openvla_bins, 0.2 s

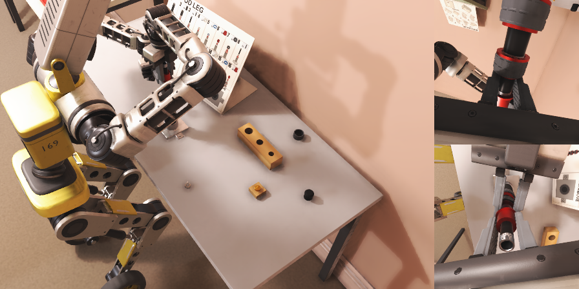R -160 -220 1365, 0 62 78, 68 -58 46, 27. L -159 -195 1391, 41 71 -57, 91 -32 25, 20. Base. Camera 1186, 0 -62 -78

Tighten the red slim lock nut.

128 128 128 129 183 198 1 128 128 128 128 128 128 0 128 128 128
